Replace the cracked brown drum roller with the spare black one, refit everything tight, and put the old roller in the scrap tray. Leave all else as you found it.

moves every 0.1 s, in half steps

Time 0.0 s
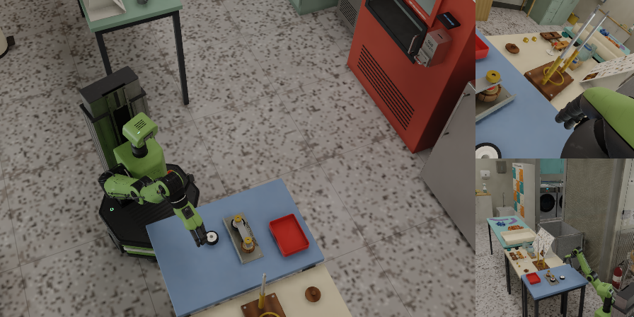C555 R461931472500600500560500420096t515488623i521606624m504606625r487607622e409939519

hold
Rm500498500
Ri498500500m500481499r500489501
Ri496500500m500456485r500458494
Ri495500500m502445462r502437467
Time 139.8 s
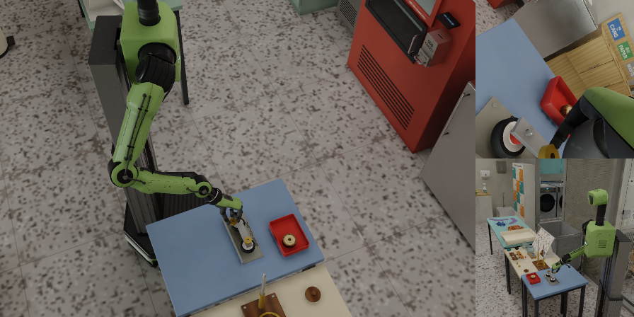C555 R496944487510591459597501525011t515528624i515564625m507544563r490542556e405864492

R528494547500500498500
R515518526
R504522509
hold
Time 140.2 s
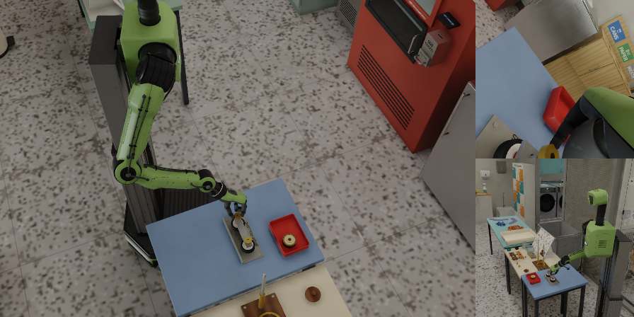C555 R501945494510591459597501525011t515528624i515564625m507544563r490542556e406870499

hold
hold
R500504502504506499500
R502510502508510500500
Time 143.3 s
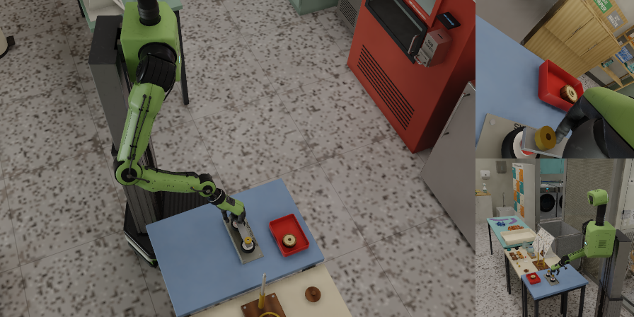C555 R497949489498597475600500491019t515523624i515572626m506543574r490540566e407869497

R558500486494504501500i500492498
R551498518i500498500
R518500541502498500500i500501501
R505498550506496499500
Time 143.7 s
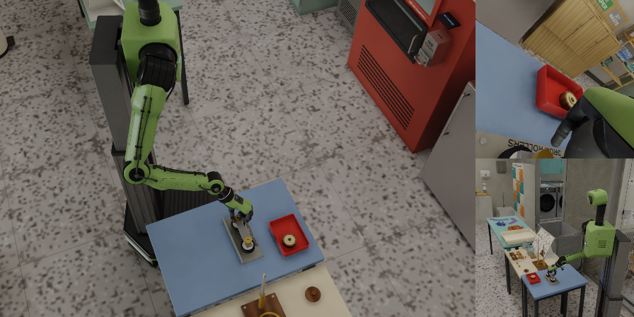C555 R504949492497597475600501491022t509519624i515570625m506543574r490540566e413874501

R507496553507496497500t506503500
R479496538507496497500t507507500
R445500516506496499500t505508500
R452502483502500500500t501502500
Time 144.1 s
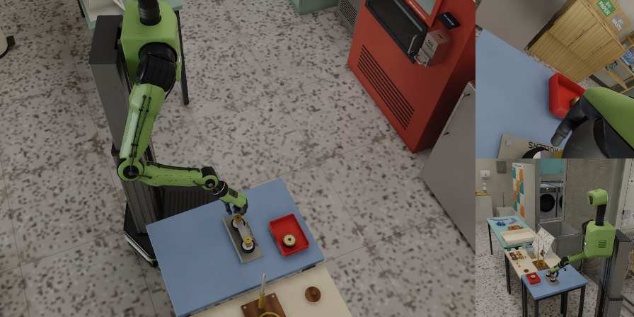C555 R498949499499598479600500494017t517525625i515570626m506543574r490540566e408873503

R482500459498502500500t499500500
R493500447496504501500t498499500
R490502444495504503500
R519504459493504503500i499490499
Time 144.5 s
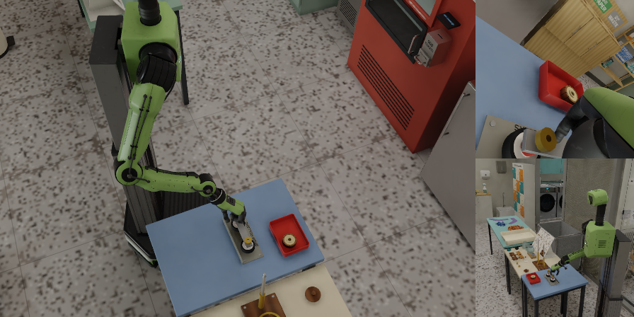C555 R497949489498597476600500492019t515524625i515573626m506543574r490540566e407869497

R555502484492504500500i500491499
R551498518498502500500i500498500
R520498541502498500500i500501500
R507498551504496501500
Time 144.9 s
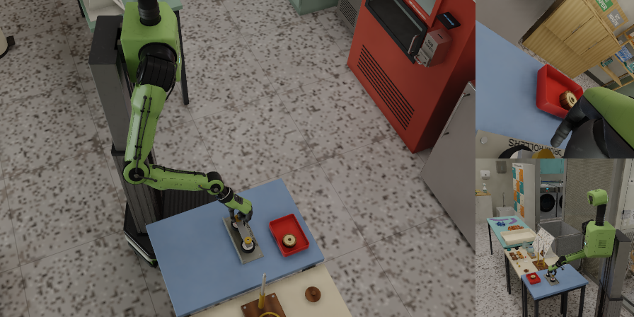C555 R504949491497597474600500491020t510521625i515569626m506543574r490540566e413874501

R507496551506496499500t506503500
R479496538507498497500t507507499
R445498516506498499500t505508499
R452502483t501502500
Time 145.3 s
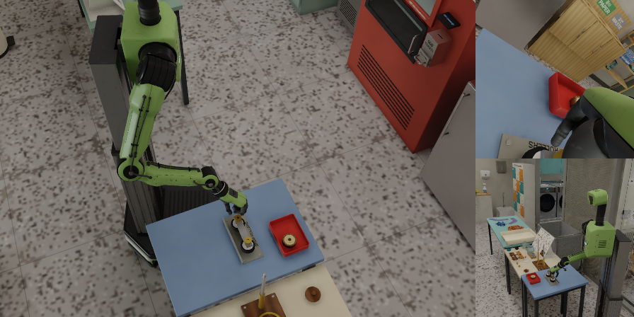C555 R498949498498598478600501493017t517525624i515570626m506544574r490540566e408873503

R484502460498502500500t499499500
R493502447496502501500
R490502444495502503500
R519504459493504503500i499491498
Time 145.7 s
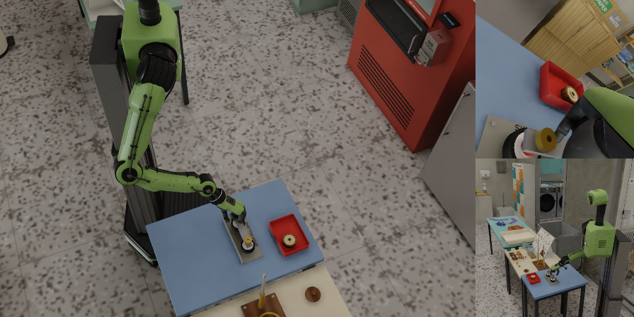C555 R497949490498597476600500492021t516524624i515576626m506544574r490540566e407869497

R555502482494506501500i500491498
R551498518498502500500i500498500
R520496541502498500500i500501500
R507498551504496499500
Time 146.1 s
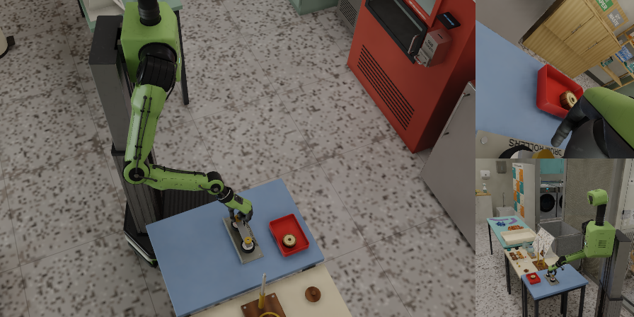C555 R504949491497597474600501491021t511520624i515569625m506543574r490540566e413874501

R507496551507496497500t505504500i500501500
R477496538507498497500t506507500
R443498516506498499500t504508500
R452502483502500500500t501502500
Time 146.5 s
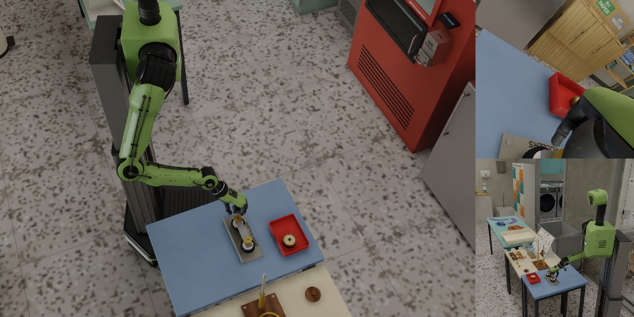C555 R499949499499598478600500493018t516524625i515570625m506544574r490540566e408873503

R484502460496502499500t499500500
R493502447
R490504444493504503500t499499500i499494500
R519504459493504503500i499490499
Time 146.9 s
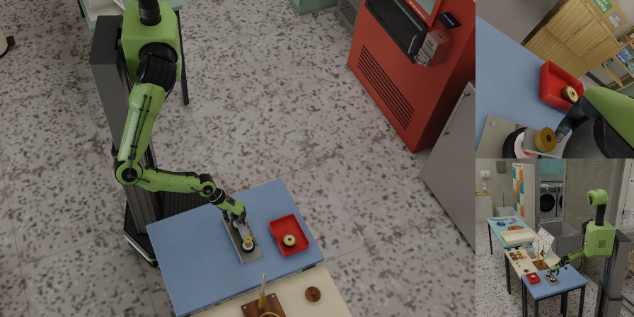C555 R497949489498597476600500492019t515524625i515573626m506543574r490540566e407869497

R557500482492504500500i500491499
R551498518498502500500i500498500
R520498541502498500500i500501500
R505500550506498501500
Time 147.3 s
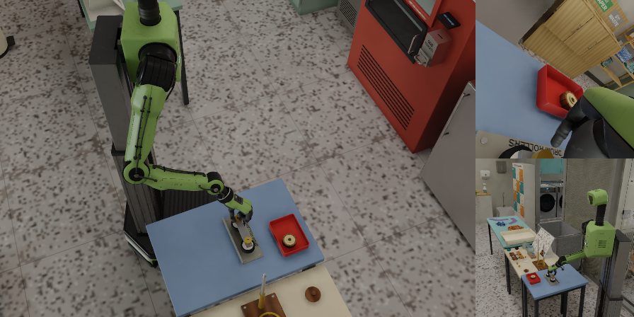C555 R504949492497597475600500492022t510519625i515569625m506543574r490540566e413874501

R507496551506498499500i500501500
R479496538507496497500t507507499
R445498516506496499500t505508499
R452502483502500500500t501502500
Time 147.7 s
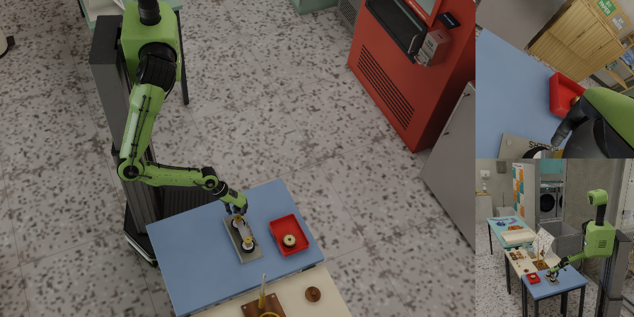C555 R499949499498598478600500493017t516524624i515570625m506544574r490540566e408873503

R484500460498502500500
R493502447496502501500t498499500
R490504444495504503500t499499500
R517504459493504503500i499491499
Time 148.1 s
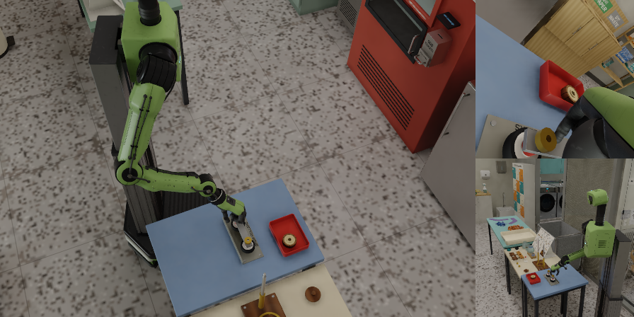C555 R497949489498597476600500492019t515524624i515572626m506543574r490540566e407869497

R555500484494504501500i500492499
R549498517i500498500
R520498541502498500500i500501500
R507500551506496499500
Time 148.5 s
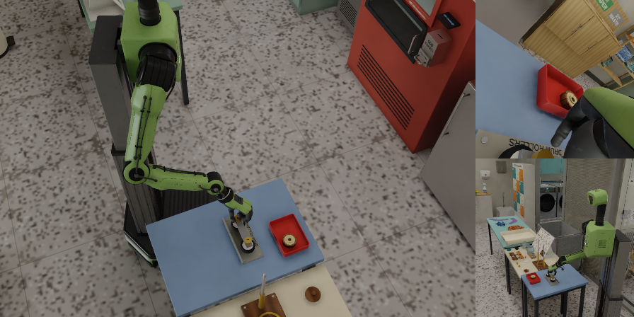C555 R504949493497597475600501491022t510519625i515569625m506543574r490540566e413874501

R507496551
R478496536507498497500t506507500
R445498516506496499500t504508499
R452502485502498500500t501502500
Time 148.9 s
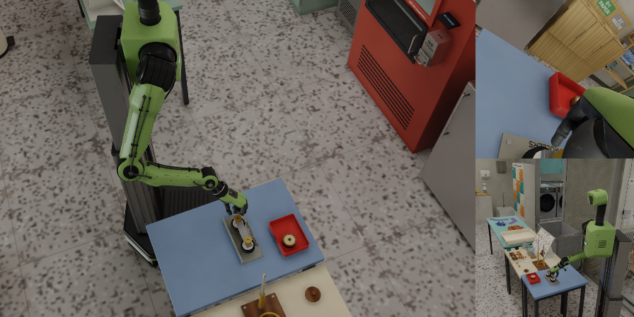C555 R498949499499598478600500494017t516525624i515570625m506544574r490540566e408873503

R484500462498502500500
R493502447496504501500t499499500
R490504444495504503500i499495499
R520504457493504503500i499491499
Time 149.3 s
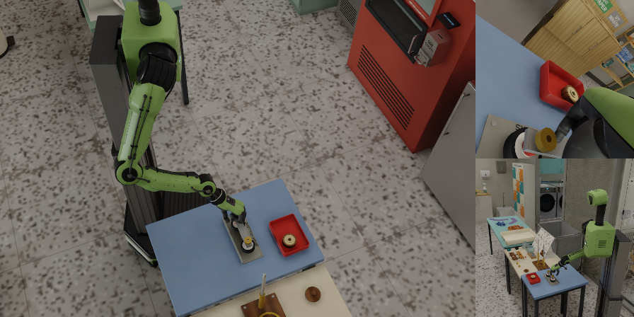C555 R497949489498597476600500492019t515524624i515573626m506543574r490540566e407869497

R555500482492504500500i500491499
R549498517498502500500i500498500
R516498538502498500500
R487498532504498501500i500501500
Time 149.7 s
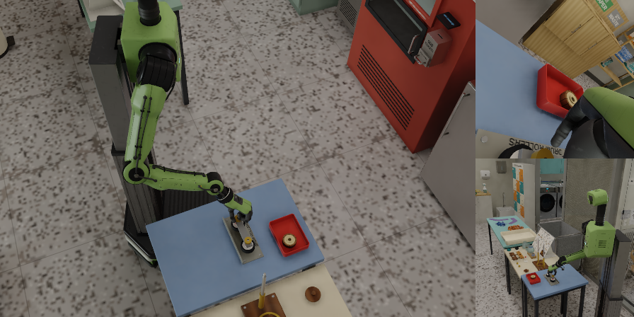C555 R504949491497597474600500491020t511521624i515569625m506543574r490540566e413874501

R478498516504498499500i500501500
R483498504t505504500
Rt502502500
hold
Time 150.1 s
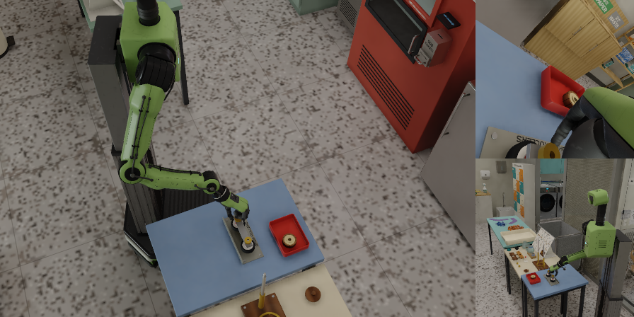C555 R501949493498597476600500492017t516524624i515570625m506543574r490540566e410872501

Rt499499500
R496500501
R485500501
R478500499502498500500
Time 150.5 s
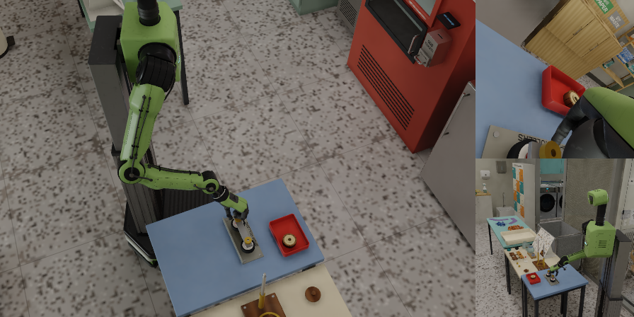C555 R500949493498597476600500492019t515524624i515571625m506544574r490540566e409872501

R474500480500500500500
R480502463498502500500
R518504467494504501500i501492499
R558502486494504501500i501493499
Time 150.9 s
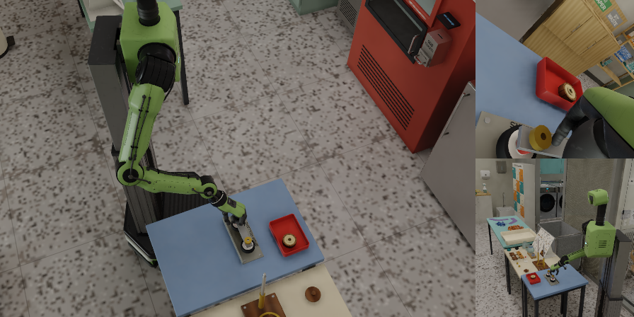C555 R500949488498597474600499491018t515523624i515570625m506543574r490540566e409870497

R551498518498502500500i500498500
R518498541502498500500i500501500
R505498552504496499500
R507496553507496497500t506503500
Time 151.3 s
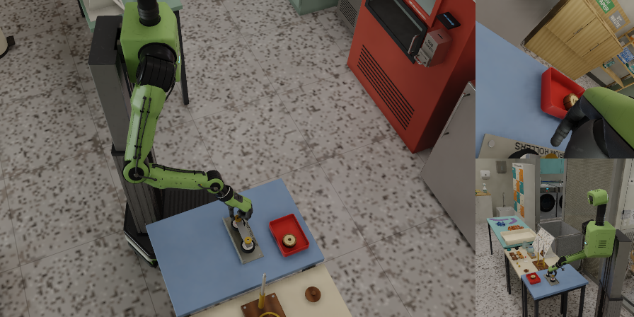C555 R504950495498597476600500492024t511517625i516569625m506544574r490540566e412875503

R477496538507498497500t507507499
R443500516506498499500t505509499
R452502483502500500500t501502500
R484500460496502499500t499500500
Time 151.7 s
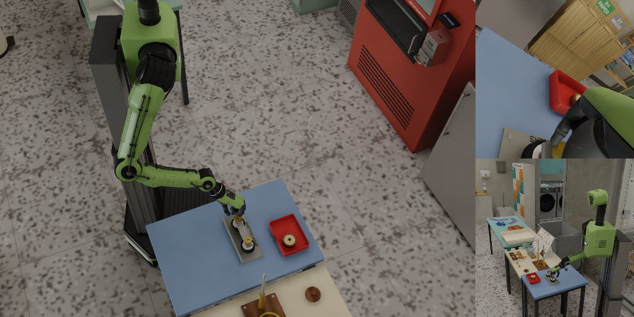C555 R497949498499598479600500493017t517525624i516570625m506544574r490540566e406872502

R493500447494502501500i499500500
R490502444493504503500t499499500
R520504457493506503500i498490499
R557502482494504501500i500490499
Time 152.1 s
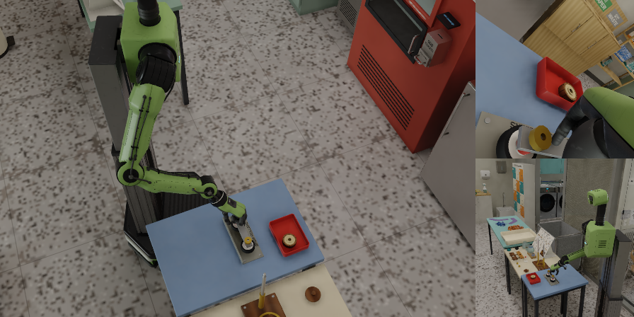C555 R498949488498597475600500491018t515524624i515571625m506543574r490540566e409870497

R551498518i500497500
R520498541502498500500i500501500
R507498551506498499500
R507496551507498497500
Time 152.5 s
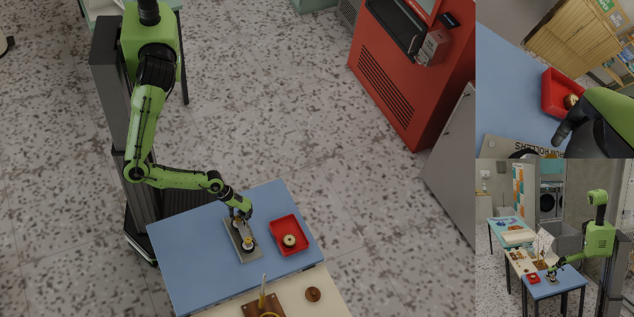C555 R504950495498597476600500492024t511517625i515570625m506544574r490540566e413875503

R477496538507496497500t507507500
R443500516506496499500t505508499
R452502483502498500500t501503500
R484500460498502500500t499500500
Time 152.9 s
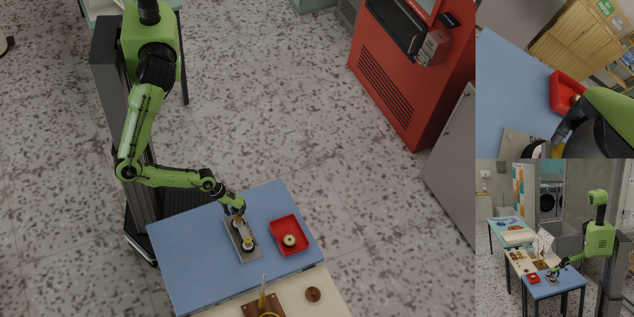C555 R497949497500598478600499494018t517525624i516573626m506544574r490540566e406872502

R493500447496504501500
R490504444495504503500i499495499
R519504459493504503500t499499500i499490499
R557500482492504500500i500491499
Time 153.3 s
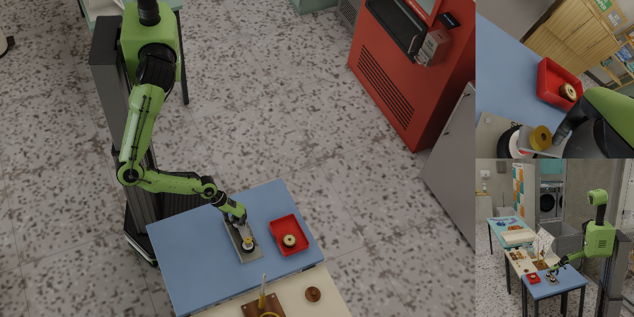C555 R500950488498597474600499491018t515524624i515570625m506543574r490540566e409870497

R551498518498502500500i500498500
R518498541502498500500i500501500
R505498550506496501500
R507496551506498499500t505503500i500501500
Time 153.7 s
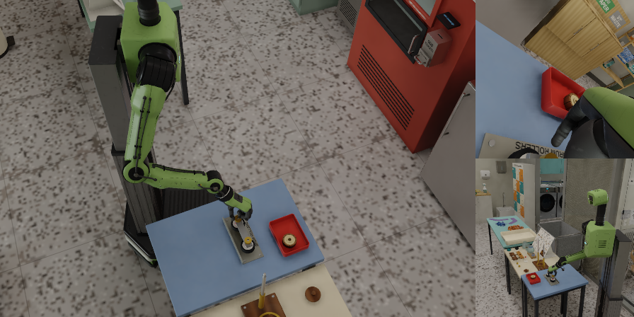C555 R504950494497597475600501492023t510518625i515569625m506543574r490540566e412875503

R479496538507498497500t507507500
R445498516506496499500t505508499
R452502483502498500500t501502500
R484500460498502500500
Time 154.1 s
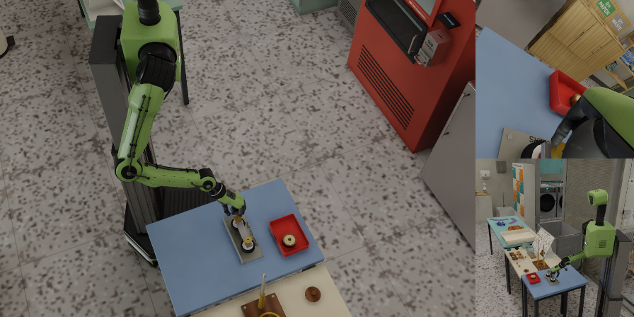C555 R498949497499598478600499494018t516525624i516572626m506544574r490540566e407872502

R493502447496504501500
R490504444495504503500t499499500
R518504457493504503500i499491499
R555500482494504501500i500491499
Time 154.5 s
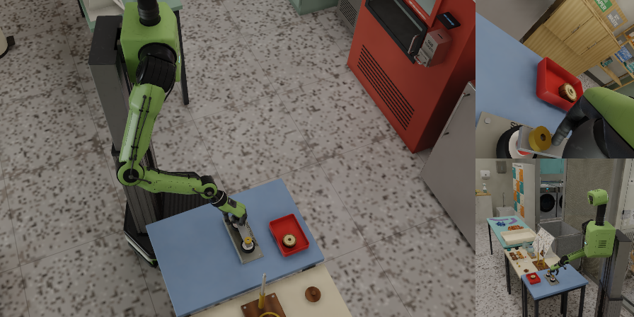C555 R498950488498597475600500492018t515524624i515571625m506543574r490540566e409870497

R549498517i500498500
R516498538502496500500
R486498534498486500500i500502500
R475498519492476498500i500501500
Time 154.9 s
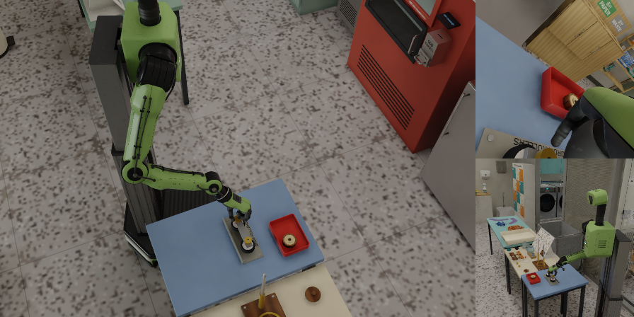C555 R503950493499596474600500495020t511521624i515569625m506543574r490540566e411873502

R480498508488474499500t506503500
R491502504488476499500t502502500
R500502502488476499500t500501500
R498502502486476499500t499500500
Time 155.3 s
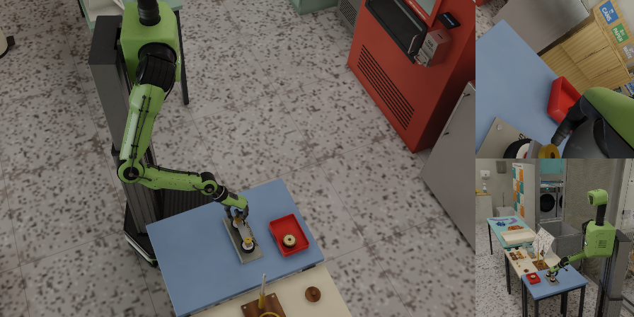C555 R501950493506593464599500515018t516524624i515570625m506544574r490540566e408872501

R496500501486476497500
R495500503488480497500
R498500502494488499500
R500500502498496500500
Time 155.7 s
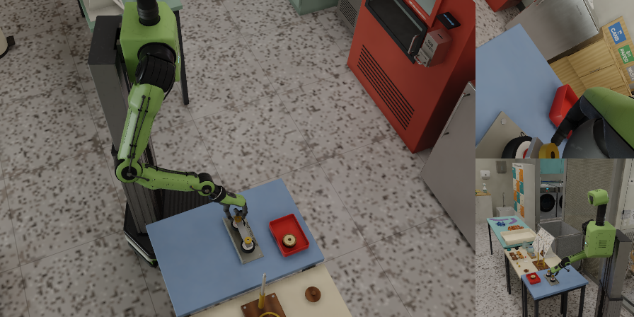C555 R500949493512590459596500527018t515524624i515570625m506544574r490540566e407872501

hold
Rt500504500i500496500
Rt500505500
Rt500505500i500495500
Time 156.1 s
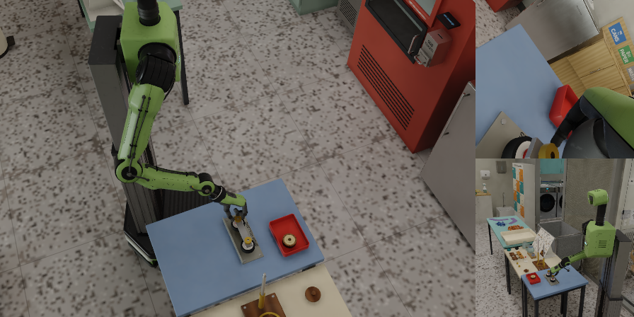C555 R500949494512590459596500527013t515528624i515568625m506543574r490540566e407872501

Rt500505500i500501500
Rt500504500
Rt500503499i501495499
Rt501510497i502486497m500500497r500500498
Rt501517494i502480494r500500497
R500500500502502500500t502519493i503480493m500500497r500500497
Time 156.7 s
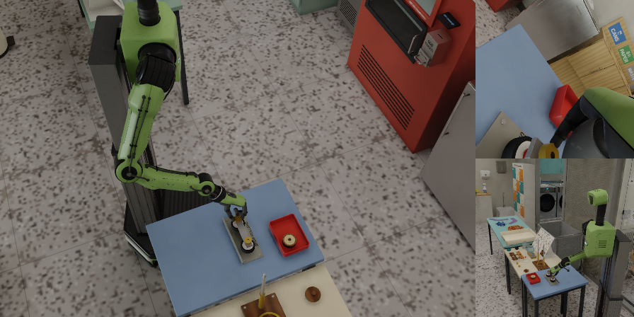C555 R500949493512590459596500527010t515530624i516566625m506544573r490540565e407872501

R500500500508512500500i503480494m500500497r500500497
R500498498515520499500m500500497r500500497
R501498496519526498500t502519494m500500497r500500497
R501498496521530498500m500500497r500500497
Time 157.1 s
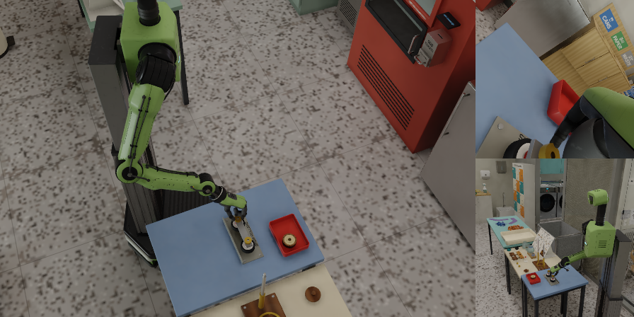C555 R500949493508594466599497515009t514531624i516566625m507544569r490540561e407871501

R501498496521530498500
R501500496519530498500t505519494m500500497r500501497
R501500494519530498500
R501498494519532498500t507519494m500500497
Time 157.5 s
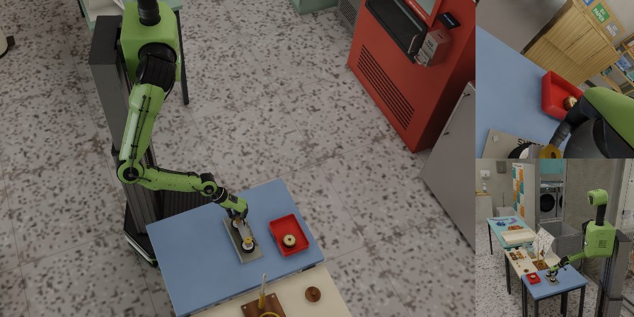C555 R501949494504598479600495493009t512530624i516565625m507544565r490541557e408871500

R499498494519532498500m500501498r500501499
R499500494519530498500
R499500494519532496500t508520494m500501499r500501499
R499500494519532496500
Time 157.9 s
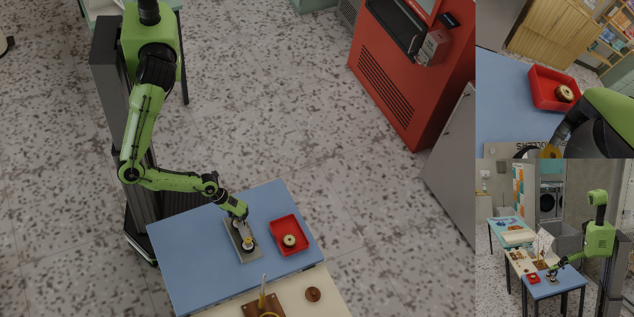C555 R501949493503600493595495470009t511530624i517565625m507545563r490542556e409871499

R499500494519532498500t510520494r499501499
R497500493517532498500
R497500493517530498500
R497500495515528497500t512519494
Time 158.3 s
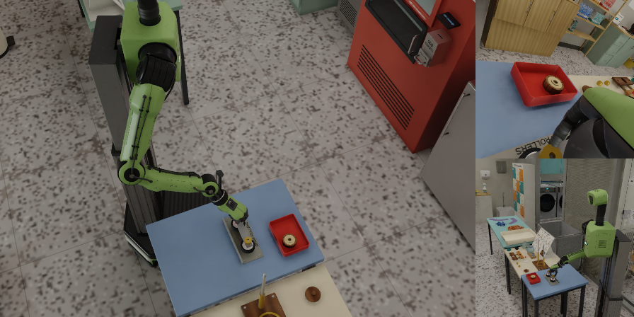C555 R501949493505600505587498450010t511530624i517565626m507545563r489543555e409871499

R497500495508518500500
R498500498504508501500
Rt514520494
hold
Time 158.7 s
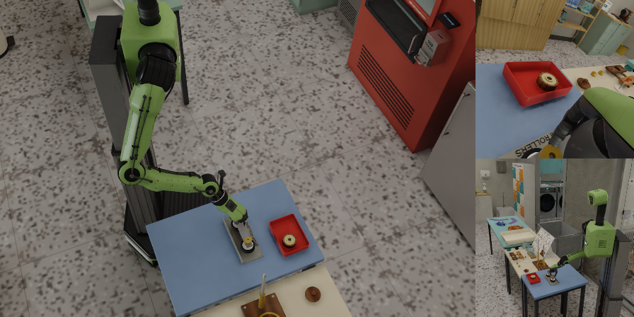C555 R501949493506599508583500444010t511530624i517565626m507545563r489543555e410871499

Rt511515496i501486496
Rt504505499i500495499
Rt500499500i500501500
Rt500498500i500502500
Rt500497500i500503500
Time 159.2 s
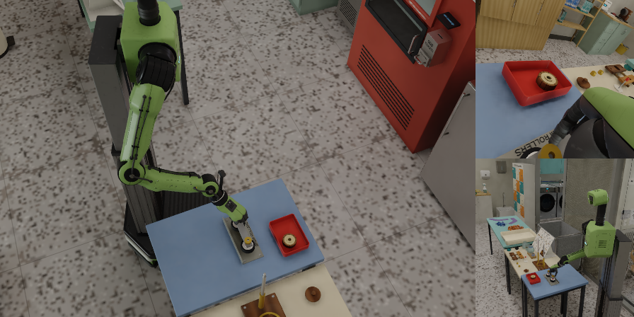C555 R500949493506599508582500443013t511528624i518568626m507545563r489543555e409871499

Rt500496500i500503500
Rt502493500i499505499m500499505r500498504
Rt503495500i498504499m500499506r501497506
Rt503497500i498502500m500500506r501497507
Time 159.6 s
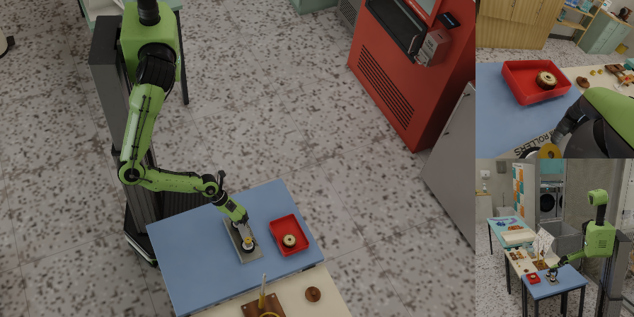C555 R500949493506599508582500443022t513522624i516573625m507544568r490540560e409871499

R500500500t502499500m500500506r500499506
R500498500498498500500t502495500i499504500m500500505r500500505
R500490500494488501500t501486500i499512500
R502480502487478501500t501484500i500515500m500500502
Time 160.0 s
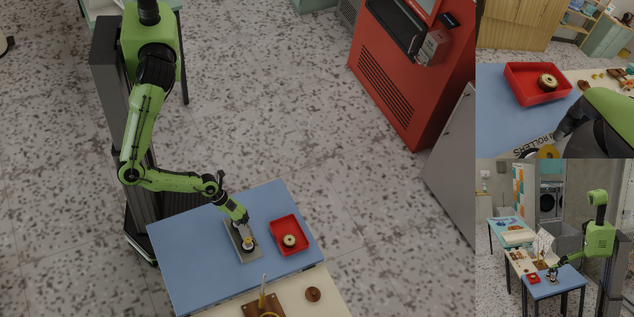C555 R500948493505600506585499448034t515513624i515581626m507544573r490540566e409870498

R499474504484470500500
R499472506484468500500t500494500
R494472507484468500500i500502500
R494472509484466500500
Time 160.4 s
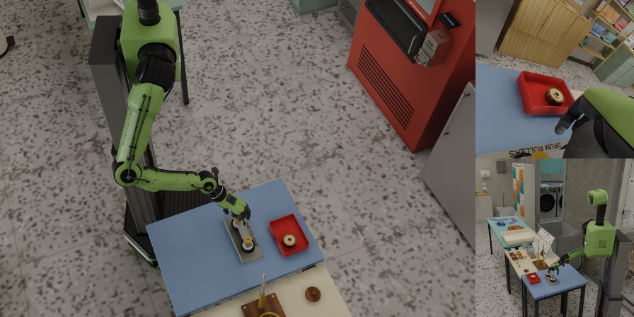C555 R500943493505600496594494466047t515504624i515589626m507544574r490540566e407867494

R489474514484466500500
R484476515484466500500
R480478518484466500500
R477480520485466501500
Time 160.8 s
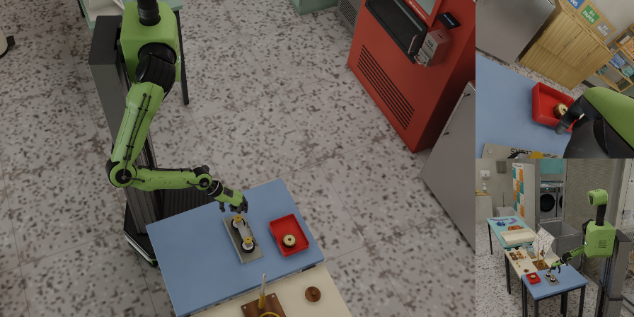C555 R497937496507598484600492494047t515504624i515589626m507544574r490540566e404862491

R477482520485466501500
R475482519485466501500
R475482519485466501500
R475482521485466501500
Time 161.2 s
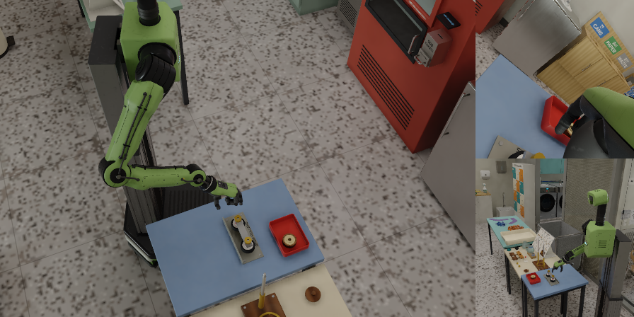C555 R492934500512596475598493519047t515504624i515589626m507544574r490540566e400857488

R475480521485466501500
R475480519485466501500
R476482517485466501500
R476482517486466499500
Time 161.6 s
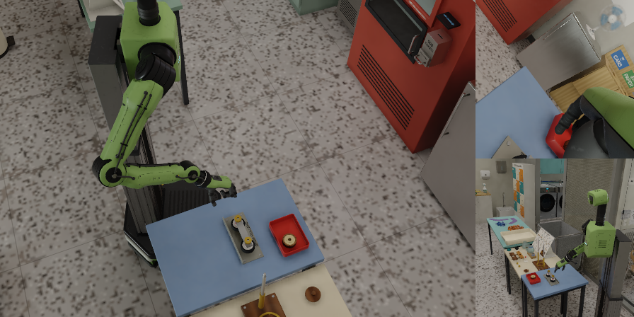C555 R488930503519593468590497543047t515504624i515589626m507544574r490540566e397851484

R476484517486468499500
R480486514488472499500
R488490510494484501500
R495496503498494500500
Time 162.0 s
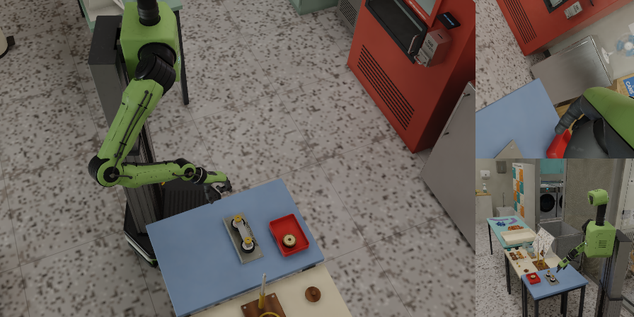C555 R484927506524591466582500557047t515504624i515589626m507544574r490540566e396846481

hold
hold
hold
hold
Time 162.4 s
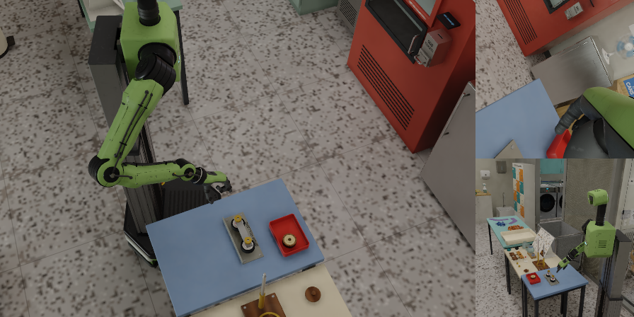C555 R484927506525591466582500558047t515504624i515589626m507544574r490540566e396846481

hold
hold
hold
hold
